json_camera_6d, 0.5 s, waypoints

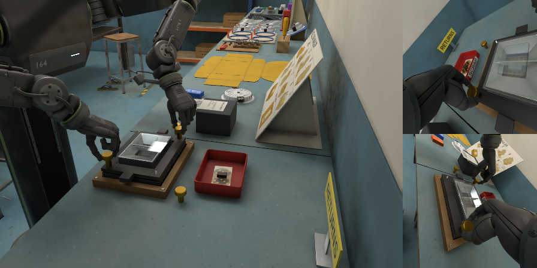R -224 49 752, -1 88 47, 89 -21 40, 10, tips 11 23 104, 14 56 105, 6 36 56, -8 33 51, -17 33 46. L -60 -15 870, 0 88 48, -60 -38 70, 11, tips 14 -23 104, 13 -55 105, 6 -36 56, -8 -34 51, -17 -33 46. Base. Camera 473, -1 -88 -47
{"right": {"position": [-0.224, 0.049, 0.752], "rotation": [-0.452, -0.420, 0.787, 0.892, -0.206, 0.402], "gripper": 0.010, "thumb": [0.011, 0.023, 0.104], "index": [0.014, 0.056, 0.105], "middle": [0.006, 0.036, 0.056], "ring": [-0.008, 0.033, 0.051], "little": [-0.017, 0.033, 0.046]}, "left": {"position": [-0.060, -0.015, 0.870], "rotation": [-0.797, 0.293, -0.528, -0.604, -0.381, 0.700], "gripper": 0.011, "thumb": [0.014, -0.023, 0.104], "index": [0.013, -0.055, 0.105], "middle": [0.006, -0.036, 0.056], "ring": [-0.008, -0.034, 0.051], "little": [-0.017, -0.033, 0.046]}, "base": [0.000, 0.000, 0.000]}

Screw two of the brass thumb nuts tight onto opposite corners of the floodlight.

{"right": {"position": [-0.223, 0.048, 0.751], "rotation": [0.253, -0.458, 0.852, 0.967, 0.113, -0.226], "gripper": 0.000, "thumb": [0.016, 0.035, 0.101], "index": [0.015, 0.043, 0.101], "middle": [0.006, 0.037, 0.053], "ring": [-0.009, 0.034, 0.048], "little": [-0.018, 0.034, 0.043]}, "left": {"position": [-0.059, -0.016, 0.870], "rotation": [-0.998, -0.023, 0.055, 0.060, -0.473, 0.879], "gripper": 0.000, "thumb": [0.014, -0.034, 0.101], "index": [0.016, -0.040, 0.100], "middle": [0.006, -0.038, 0.053], "ring": [-0.008, -0.035, 0.048], "little": [-0.018, -0.034, 0.043]}, "base": [0.000, 0.000, 0.000]}
